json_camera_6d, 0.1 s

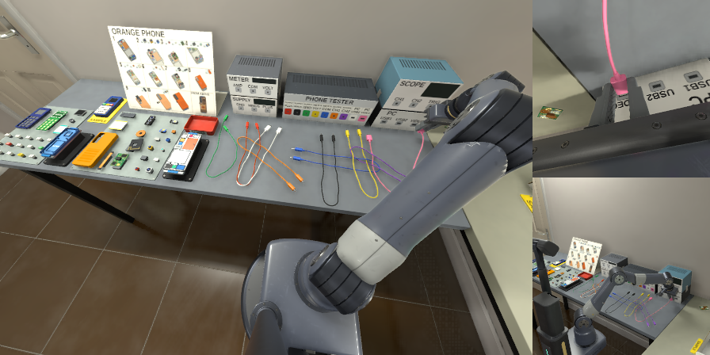R 593 -188 671, 5 15 99, -99 -12 7, 18. Base. Camera 1355, 0 -54 -84
{"arm": {"position": [0.593, -0.188, 0.671], "rotation": [-0.132, 0.982, -0.138, -0.990, -0.123, 0.071], "gripper": 0.018}, "base": [0.000, 0.000, 0.000]}

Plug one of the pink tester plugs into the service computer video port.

{"arm": {"position": [0.602, -0.189, 0.693], "rotation": [-0.131, 0.983, -0.131, -0.990, -0.121, 0.076], "gripper": 0.000}, "base": [0.000, 0.000, 0.000]}
